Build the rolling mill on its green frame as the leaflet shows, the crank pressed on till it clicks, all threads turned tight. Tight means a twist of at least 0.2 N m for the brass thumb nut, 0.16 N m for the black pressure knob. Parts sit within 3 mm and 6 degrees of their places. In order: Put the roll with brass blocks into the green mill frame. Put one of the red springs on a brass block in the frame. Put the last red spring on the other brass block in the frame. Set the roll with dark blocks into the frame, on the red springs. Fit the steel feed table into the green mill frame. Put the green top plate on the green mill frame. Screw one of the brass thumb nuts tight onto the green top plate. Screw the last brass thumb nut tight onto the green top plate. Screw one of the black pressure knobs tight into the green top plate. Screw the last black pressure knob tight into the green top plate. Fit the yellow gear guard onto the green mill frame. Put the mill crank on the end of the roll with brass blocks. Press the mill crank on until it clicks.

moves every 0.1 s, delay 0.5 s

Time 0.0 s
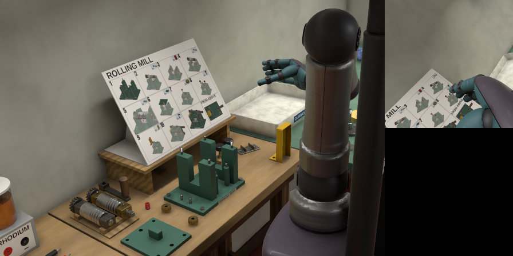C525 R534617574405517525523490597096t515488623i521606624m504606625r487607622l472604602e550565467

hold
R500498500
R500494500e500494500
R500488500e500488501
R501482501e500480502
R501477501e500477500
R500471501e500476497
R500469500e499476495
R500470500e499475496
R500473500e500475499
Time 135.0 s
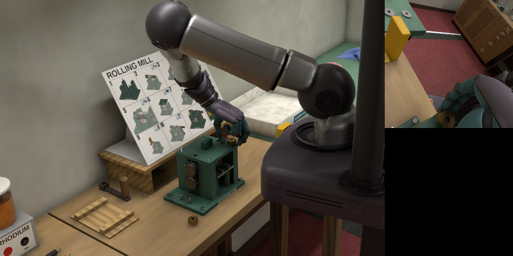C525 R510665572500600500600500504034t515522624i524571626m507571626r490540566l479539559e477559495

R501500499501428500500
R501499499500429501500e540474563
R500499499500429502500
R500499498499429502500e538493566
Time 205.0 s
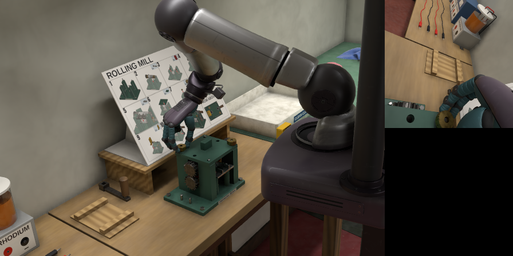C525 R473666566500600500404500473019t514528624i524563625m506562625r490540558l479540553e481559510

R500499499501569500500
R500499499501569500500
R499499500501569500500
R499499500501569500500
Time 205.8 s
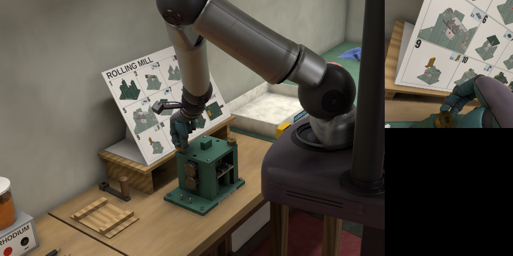C525 R473666566499600500482500598019t515528624i523563625m506562625r490542556l478542551e487544486

R499499500499569500500
R499499501499569500500
R499499502499569500500e495529546
R499499502499569500500
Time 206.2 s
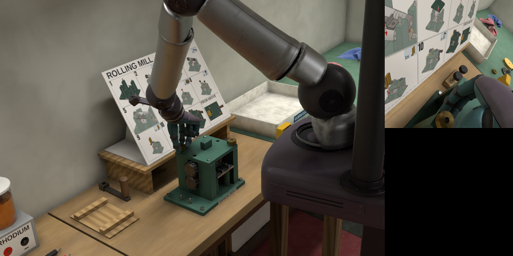C525 R473666566499600501561500579019t514528624i523563625m506562625r490542556l478542551e485546494

R500499502499568501500
R500499502499560501500
R501498502499549501500
R501498502500530500500
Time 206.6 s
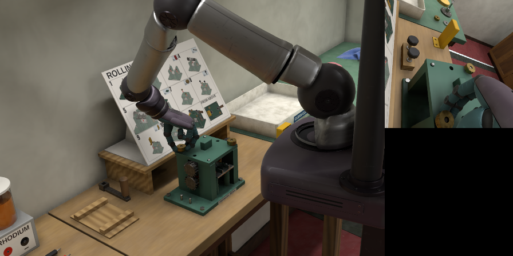C525 R473666566500600501600500508019t515529624i523563625m506562625r490542556l478542551e481556506

R501498502500515500500
hold
R501499501
hold
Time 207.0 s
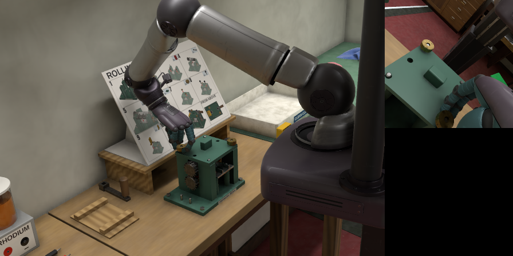C525 R473666566500600500577500436019t515529624i523564625m506562625r490542556l478542551e483562520

Rt502509498i499494499m500496499r500501500
Rt501503499i500498499m500498499
Rt500499500i500501500m500501500r500499500
Rt500497500i500503500m500503500r500499500
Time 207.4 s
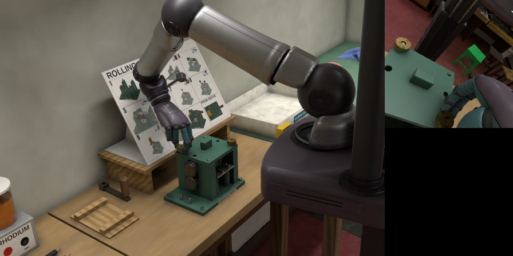C525 R473666566501600500562499422019t515529624i523564625m506563625r490542556l478542551e484562522

Rt500495500i500505500m500505500
Rt500494501i500507500m500507500r500500503l500498504
Rt500496501i500504500r500499504l500499503
Rm500503500r500499508l501498506
R501499499500497500500l500499503
R501499499500485500500
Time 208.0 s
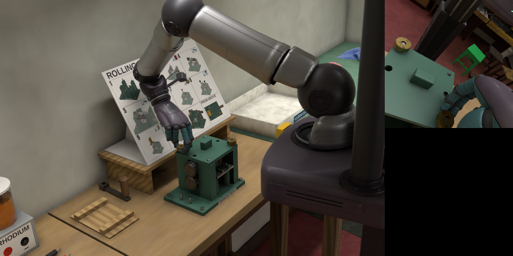C525 R473665566500600500563500422026t515526624i524567626m506566625r490542556l478542551e484562522

R501499499500470500500r500500502l500500502
R501500499500452500500
R501500499500439500500r500500501
R500499499500431500500l501500502
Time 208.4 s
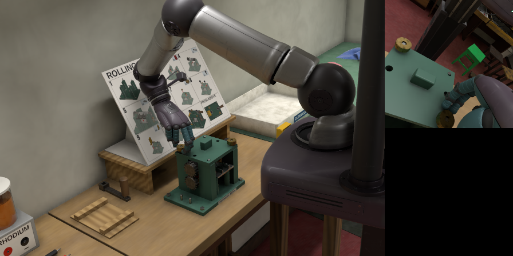C525 R473665566500600500563500422034t515522625i524571626m506572625r490540564l479540556e484562522

R501498499500428500500
R501498499500427500500e507470457
R501499500501427500500
R501499500501427500500
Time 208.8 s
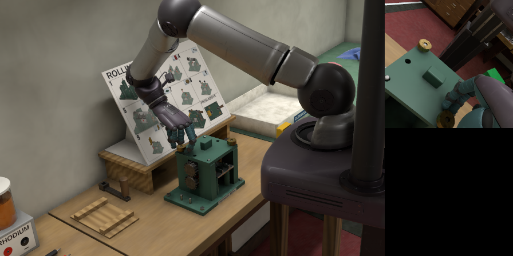C525 R473666566500600500592500461034t515522625i524571626m506572625r490540566l478539558e481560514

R501499499501427500500
R501499499501427500500
R501500499500428500500
R502500498500430500500
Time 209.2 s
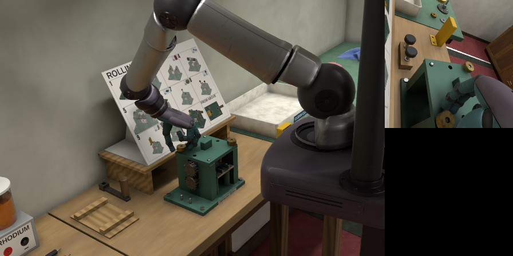C525 R473665566500600500589500545034t515522625i524571626m506572625r490540566l479539559e483550499

R503500498499432500500
R503500498500431500500e484521496
R502499499500430501500e484523517
R502498501500429501500
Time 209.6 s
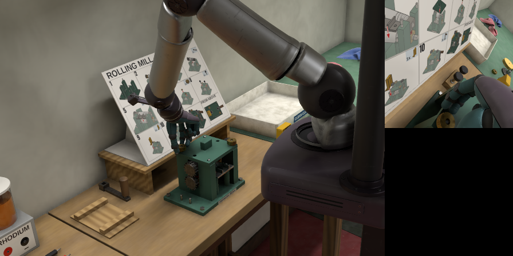C525 R473665566500600500523500597034t515522625i524571626m506572625r490540566l479539559e487543489

R503498501499428501500e492520551
R503499501499428501500
R504499501499427501500
R503499501499427501500e499525551
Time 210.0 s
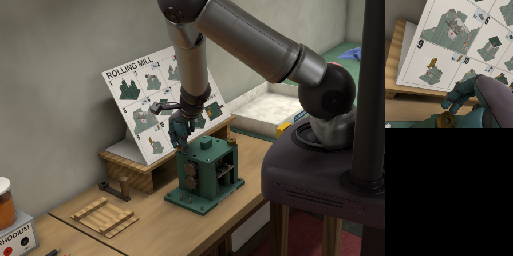C525 R473666566501600500443501582034t515522625i524571626m506572625r490540566l479539559e484548487

R503499501499428501500
R503500501498436501500
R503500501498446500500
R503499501499464500500
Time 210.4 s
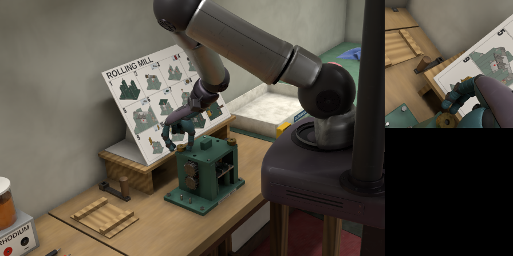C525 R472666566501600501400501510034t515522625i524571626m506572625r490540566l479539560e481555504

hold
hold
hold
hold
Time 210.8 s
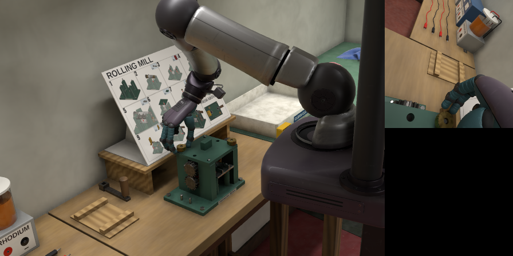C525 R473666566500600500423500436034t515522625i524571626m506572625r490540566l479539560e481563517

Rt500506500i500494500m500495500
hold
Rt500506500i500494500m500495500
Rt500505500i500493500m500495500
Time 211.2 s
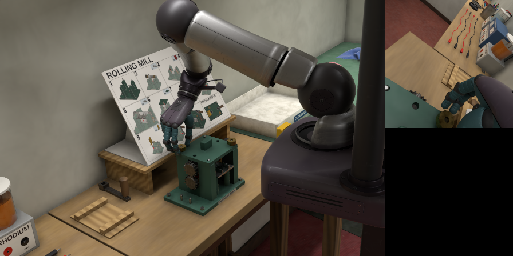C525 R473665566500600500434500425034t515522625i524571626m506572625r490540566l479539560e481564518

Rt500505500i500496500m500495500
Rt500500499i500499499m500495500
Rt500503499i500495499m500499500
Rt501509497i499492498m500498498r500500499l500500499
Rt501513497i499491498m500496498r500500497l500500497
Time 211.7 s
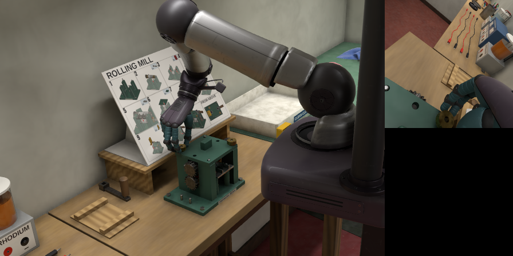C525 R473665566500600500434500425023t515528625i524566626m506566625r490540566l479539560e481564518

hold
R501500500500505500500r500500497l501500497
R501500499500518500500r500500497l501501498e500497495
R501500499500534500500l501501498
R501499499500551500500t502511497r500500497l500500498
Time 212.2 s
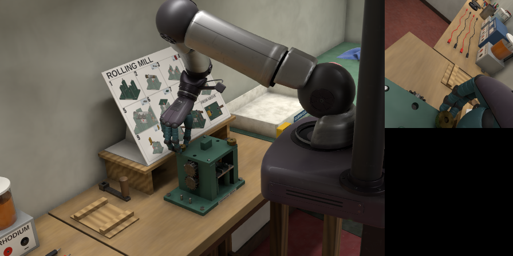C525 R473665566500600500434500425019t515529624i524564626m506563625r490540565l479539559e481564518

R500499499500562500500
R500499499500567500500t504512497i498492498m499495498r500501497l500500498e500477463
R500499499500569500500t504514496l500501498
R501499499501570500500t504516496i498491498r500501498
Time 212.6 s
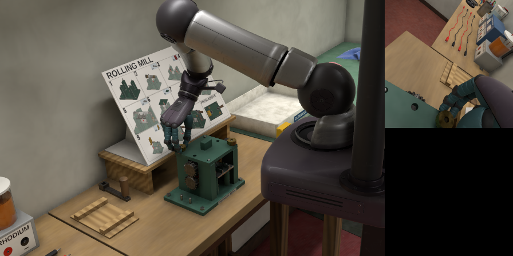C525 R473666566500600500426500433018t514530624i525563626m507563625r490540561l479540555e481563516

R501500499501570500500i498491497m500496498r499501498l500501499e501483443
R501499499501570500500l500501499
R500499499501570500500r499501499
R500499499501570500500t504517495r500502499
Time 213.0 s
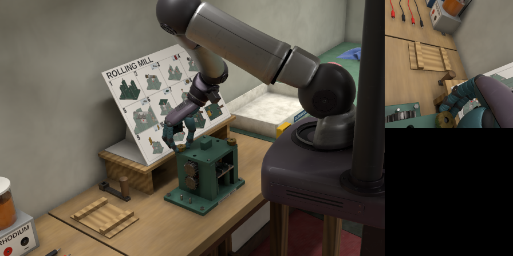C525 R473665566500600499400500500018t514529624i524563626m506562625r491541558l479540553e481555506

R500499499501570500500
R499499499501570500500
R499499500500570500500e503497518
R499499500500570500500
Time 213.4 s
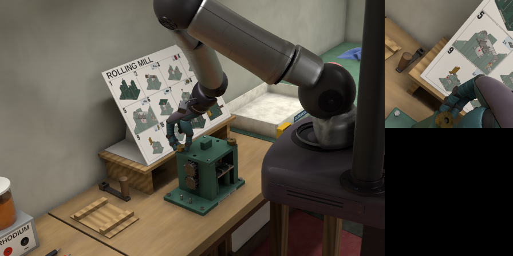C525 R473666566500600499433501574018t514529625i524562626m506562624r490542556l478542551e483548488

R499499500499570500500
R499499500499570500500
R499499500499570500500e485528536
R499499501499569500500
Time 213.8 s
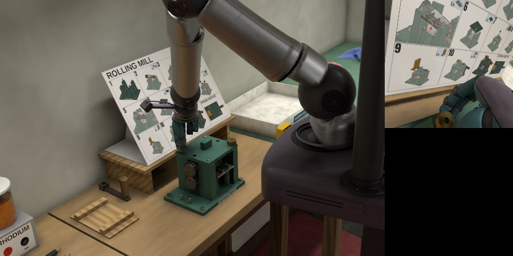C525 R473666566499600500511500599018t514529624i524562626m506562625r490543556l478542551e487543488

R499499501499569500500
R500499501499569500500
R500499501499565500500
R500499502499555500500t504514496
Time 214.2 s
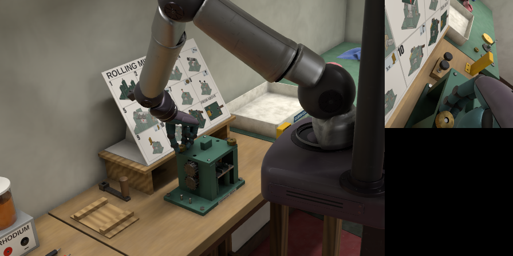C525 R473666566499600501582500557018t514530624i524563626m506563625r490543556l478542551e483551497

R500499501499544501500t504512497i498491497m500496499
R500499501500537501500
R501499501500530501500t505513496i498490497
R501499501500519500500t505515496m500494498
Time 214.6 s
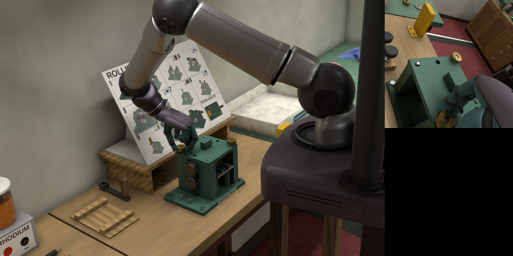C525 R473666566500600501597500477018t514530624i524563626m506563625r490543556l478542551e480560511

Rt506515496i498489497
Rt507515496m500493497
hold
hold
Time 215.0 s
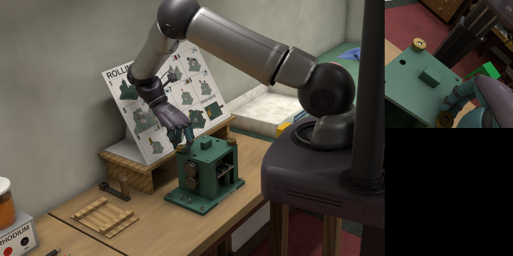C525 R473666566500600500572500430018t514530624i524564626m506563625r490543556l478542551e482562520

Rt505509498i499493498m500496498
Rt501502500i500499500m500499500
Rt500498500i500502500m500502500
Rt500496500i499504500m500504500
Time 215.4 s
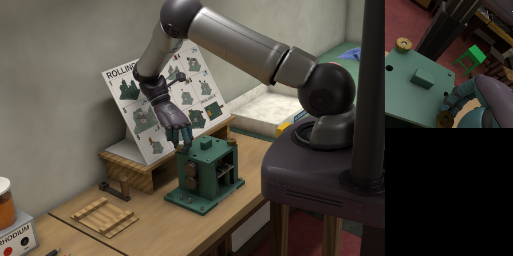C525 R473666566500600500563500423018t513530624i525563626m507564625r490543556l478542551e483563521

Rt501492500i500509500m500507500r500499501l500499501
Rt502493500i499508499m500507500r500500503l500500503
Rt502496500i499504499m500503500r500499504l500499504
Rr500498507l501497504
R501499499500495500500i500499500l501498505
R501499499500483500500r500500503
R501500499500467500500i500499500r500500502
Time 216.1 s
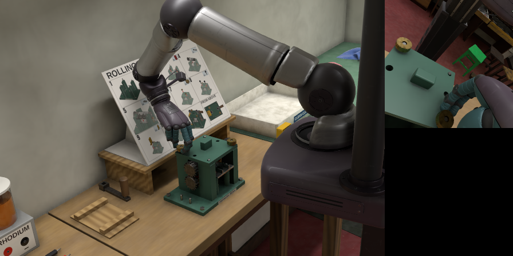C525 R473665566500600500563500422031t513524624i524570626m507570625r490543556l478541552e483563521

R501500499500451500500r500500502l500500502
R501499499500440500500l500500501
R500499499500434500500r500499501
R500498499500432500500e502476458
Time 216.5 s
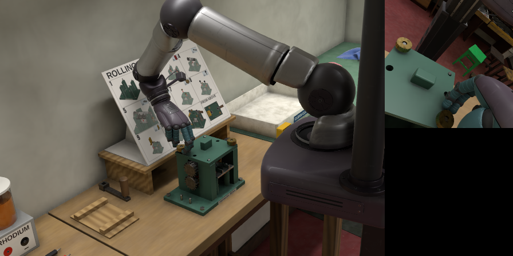C525 R473665566500600500566500424035t514522624i524572625m507572625r490541563l479539557e482562520

R501499499500431500500
R501499500500431500500
R501499499501431500500
R501499499501431500500
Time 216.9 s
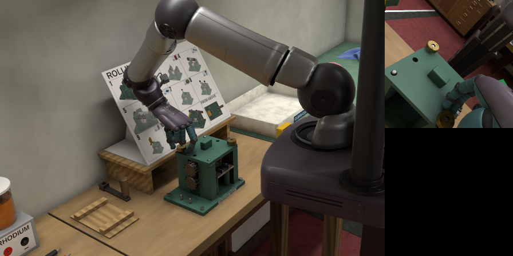C525 R473666566500600500596500473034t514522624i523572625m507571625r490541565l479539560e480559509

R502499499501432500500
R502499499500435500500
R502499498500444500500
R502500498500457500500
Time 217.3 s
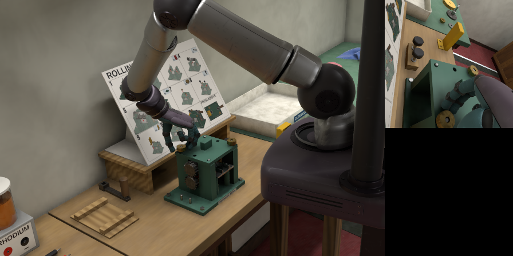C525 R473666566500600499585501552034t514522624i523571625m507571625r490540566l479539559e484549496

R501500498500475501500
R501500499500489501500
R501499500
hold
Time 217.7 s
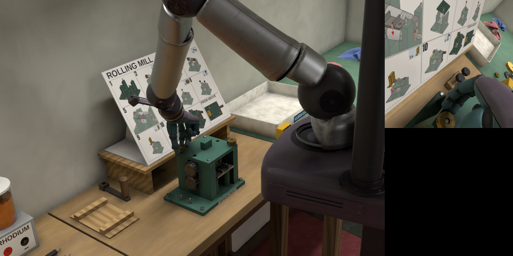C525 R473665566500600500521500598034t514522624i523571625m507571625r490540566l479539559e488543488

R502499501
hold
R502499502
R503500502t501505500i500495500m500495500
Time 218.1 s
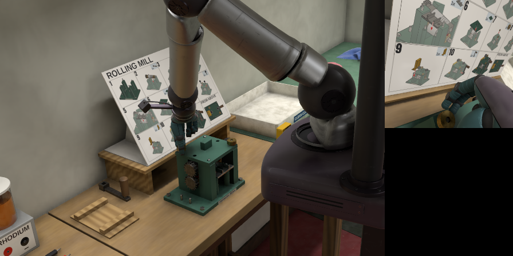C525 R473666565500600500491500600034t514522624i523571625m507571625r490540566l479539559e487543486

hold
Rt500505500i500495500m500495500
Rt500504500i500495500m500495500
Rt500504500i500495500m500495500
Rt500499500i500495500m500495500
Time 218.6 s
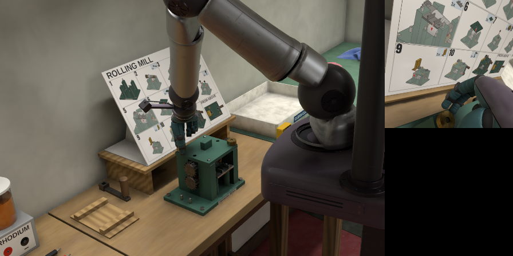C525 R473665566500600500491500600032t515523624i523570625m507570625r490540566l479539559e487543486

R501499500t500504499i500497499m500498499
Rt502519494i499491497m499492496r500500498l500500498
Rt504533487i498485494m499486493r500500497l501500497
Rt505537484i497482493m499483492r500500497
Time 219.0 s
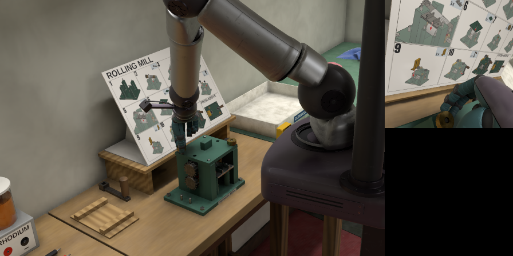C525 R473666566500600500492500600021t515527625i524564626m507564626r490540566l479539559e487544486

R501499501500504500500t505536484i497481493m499483492r500500497l501501497
R501499501500514500500m499483492r500500497
R500499501500524500500r500500497l500500498e502497508
R500499501500530500500t506536483r500500497l500500498
R501499500500532500500
R501499500500533500500t511536483m498482491r500501497l500501498
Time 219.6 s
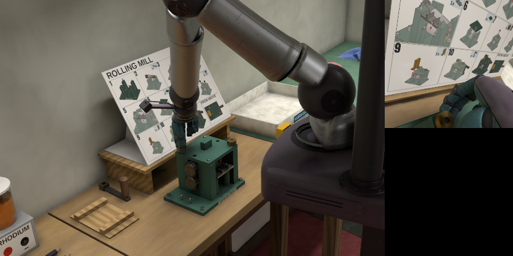C525 R473666566500600500492500600017t515530624i524563625m507562625r490540563l479539557e487544486

R502499500500533500500e496505512
R502499500500533500500t515536483m498480490l500501498
R502499500500533500500t516535483r499501499
R502499500499533500500
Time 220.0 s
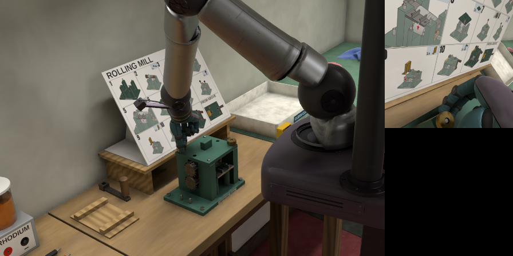C525 R473666566500600500519500598016t509530624i525560625m507563625r490540559l479540554e487543489

R501499500499528500500t518536483r499502499l500501499
R502499500499519500500
Rt514535483m496477489
hold
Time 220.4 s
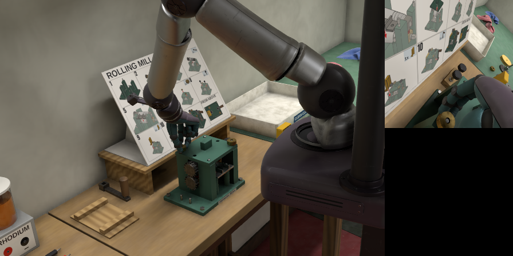C525 R473666566500600501555500584015t507531623i525560625m508564625r490541557l478541552e485546492

hold
hold
Rt507522492i497491496m502488494
Rt501504499i499498499m501498499
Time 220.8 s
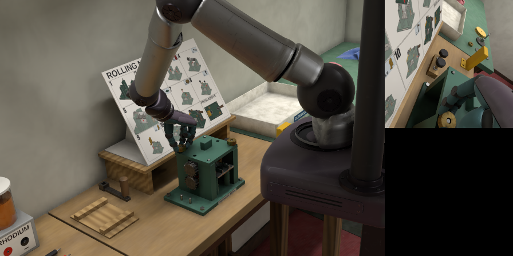C525 R472666566500600500577500564015t512532623i525558624m509566626r490543556l478542551e484548495

Rt500498500i500501500m500502500
Rt500496500i500503500m499503500
Rt500492500i500508500m500508500r500499501l500499501
Rt501491500i500511500m501508500r500499502l501497503
Rt501494500i498510500m502504500r500498506l500499504
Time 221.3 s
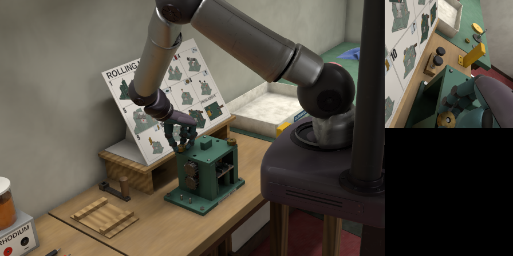C525 R472666566500600500578500563016t515531624i526560625m504564625r490543556l478542551e484548495

Rt500498501i498504501m502500500r500499504l501498504
Rt500501501l501499505
Ri499498500r500498503
Rt500501500r500498503l500500503
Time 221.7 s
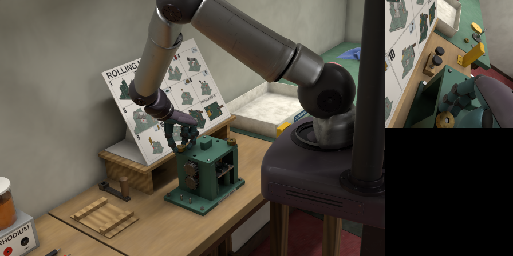C525 R473665566500600500578500563031t515524624i526568625m504571625r490542557l478541552e484548495

Rr500499503l500500502
hold
Rr500501501
Rr500501501
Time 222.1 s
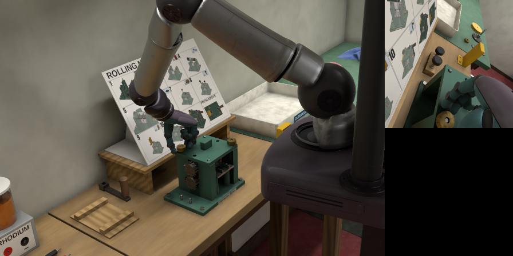C525 R473666566500600500578500563035t515522625i524572626m506571625r490540562l479539557e484548495

Rr500501501
R502499501
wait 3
R501492500
R501485500
R501480500
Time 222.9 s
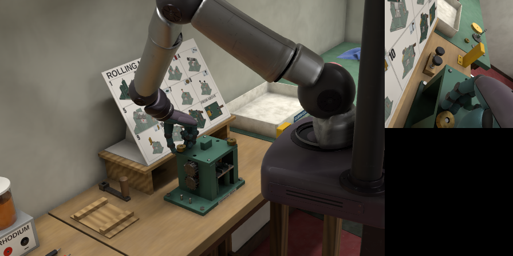C525 R473665566500600500578500563034t515522625i524571625m506571625r490540565l478539559e484548495

R502479500
R502485501
hold
hold
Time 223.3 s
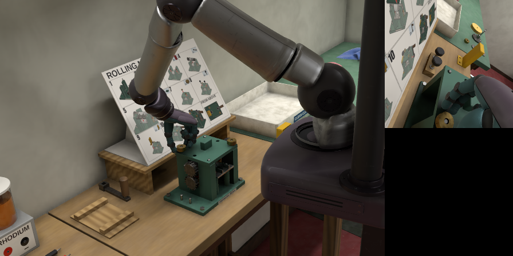C525 R473663566500600500578500563034t515522625i524571625m506571625r490540566l478539559e485547495

hold
R501500500500512500500
R502500500500526500500
R501500501500542500500
